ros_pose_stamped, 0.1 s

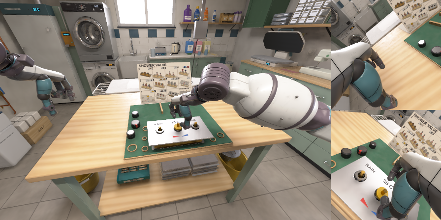R 656 -148 133, 0 5 -100, 96 28 1, 29, tips 24 24 133, 25 92 135, 9 55 92. L 724 312 235, 1 -1 -100, -99 16 -1, 58, tips 22 -4 153, 22 -112 154, 9 -54 93. Base. Head -10 33. Camera 239 -15 479, 83 -14 -55, -17 -99 0
right_pose: {position: {x: 0.6564, y: -0.1480, z: 0.1334}, orientation: {x: -0.598, y: -0.801, z: -0.021, w: 0.016}}
right_gripper: {position: 0.0288}
right_thumb: {thumb_x: 0.0240, thumb_y: 0.0241, thumb_z: 0.1332}
right_index: {index_x: 0.0246, index_y: 0.0920, index_z: 0.1351}
right_middle: {middle_x: 0.0086, middle_y: 0.0546, middle_z: 0.0924}
left_pose: {position: {x: 0.7243, y: 0.3121, z: 0.2354}, orientation: {x: -0.648, y: 0.762, z: -0.004, w: 0.000}}
left_gripper: {position: 0.0580}
left_thumb: {thumb_x: 0.0215, thumb_y: -0.0044, thumb_z: 0.1532}
left_index: {index_x: 0.0217, index_y: -0.1116, index_z: 0.1542}
left_middle: {middle_x: 0.0086, middle_y: -0.0541, middle_z: 0.0927}
base: {forward: 0.0000, left: 0.0000, turn_left: 0.000}
head: {pan: -0.173, tilt: 0.577}

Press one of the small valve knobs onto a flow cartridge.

right_pose: {position: {x: 0.6566, y: -0.1482, z: 0.1334}, orientation: {x: -0.598, y: -0.801, z: -0.020, w: 0.017}}
right_thumb: {thumb_x: 0.0240, thumb_y: 0.0241, thumb_z: 0.1342}
right_index: {index_x: 0.0236, index_y: 0.0930, index_z: 0.1371}
right_middle: {middle_x: 0.0086, middle_y: 0.0542, middle_z: 0.0920}
left_pose: {position: {x: 0.7244, y: 0.3119, z: 0.2355}, orientation: {x: -0.648, y: 0.762, z: -0.004, w: 0.000}}
left_gripper: {position: 0.0583}
left_thumb: {thumb_x: 0.0216, thumb_y: -0.0046, thumb_z: 0.1531}
left_index: {index_x: 0.0215, index_y: -0.1111, index_z: 0.1542}
left_middle: {middle_x: 0.0086, middle_y: -0.0542, middle_z: 0.0922}
base: {forward: 0.0001, left: -0.0001, turn_left: 0.000}
head: {pan: -0.173, tilt: 0.579}
